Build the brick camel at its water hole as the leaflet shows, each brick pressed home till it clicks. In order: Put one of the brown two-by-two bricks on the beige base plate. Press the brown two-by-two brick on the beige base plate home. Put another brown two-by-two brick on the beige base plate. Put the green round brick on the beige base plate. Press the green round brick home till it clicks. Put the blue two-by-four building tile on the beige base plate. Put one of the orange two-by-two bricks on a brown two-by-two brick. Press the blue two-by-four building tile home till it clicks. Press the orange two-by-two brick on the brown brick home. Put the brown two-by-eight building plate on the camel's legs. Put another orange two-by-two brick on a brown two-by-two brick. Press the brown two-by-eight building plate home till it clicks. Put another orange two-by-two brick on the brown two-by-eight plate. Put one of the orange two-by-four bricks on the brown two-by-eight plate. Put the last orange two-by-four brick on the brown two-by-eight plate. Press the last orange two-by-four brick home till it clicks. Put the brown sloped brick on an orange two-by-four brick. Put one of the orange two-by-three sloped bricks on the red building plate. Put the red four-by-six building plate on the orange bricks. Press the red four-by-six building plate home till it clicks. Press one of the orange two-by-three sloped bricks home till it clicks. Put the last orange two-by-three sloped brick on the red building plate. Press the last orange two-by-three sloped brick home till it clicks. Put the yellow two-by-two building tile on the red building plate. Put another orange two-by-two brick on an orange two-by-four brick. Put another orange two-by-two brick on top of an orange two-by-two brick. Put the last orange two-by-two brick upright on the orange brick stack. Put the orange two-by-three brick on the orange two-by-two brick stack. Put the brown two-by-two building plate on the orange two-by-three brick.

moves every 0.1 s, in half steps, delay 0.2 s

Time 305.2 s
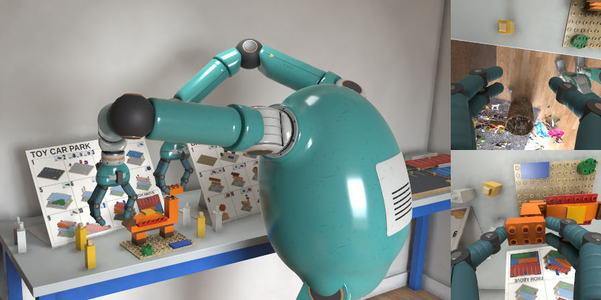C514 R465638670500600500420500440044t500469645i512530647m488531646e521539701 L433640608500600500580500560057t500538646i512464646m488464647e456558540

hold
R500504500t500511497i500491498m500492498
R500506503500502500500t500519495i500485497m500486497
R500510503t500523492i500482495m500482495
R499510502
R500508500t500523492i500482495
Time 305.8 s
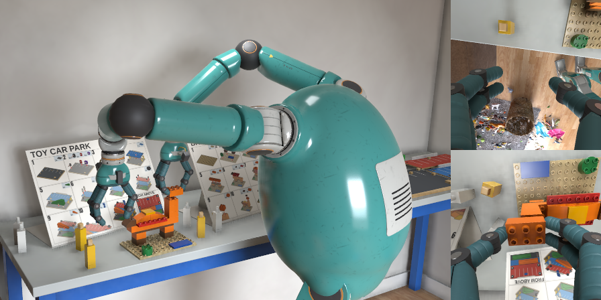C514 R465639670500600500419500441042t500471645i512529646m488530646e520540701 L433640608500600500580500560057t500538646i512464646m488464647e456558540

R501504498i500481495m500482495
hold
R497502500
hold
R500502503
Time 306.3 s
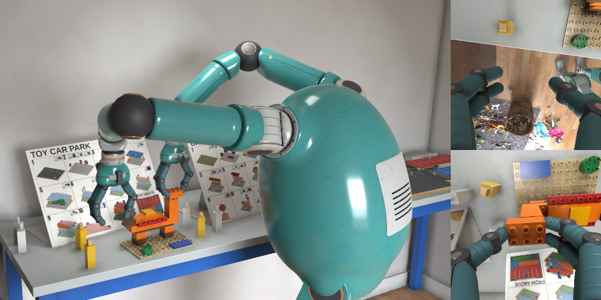C514 R465640670500600500419500441041t500471645i512529646m488530646e520541701 L433640608500600500580500560057t500538646i512464646m488464647e456558540

hold
R502502501
R503506500
R500510500499500502500
R502512501
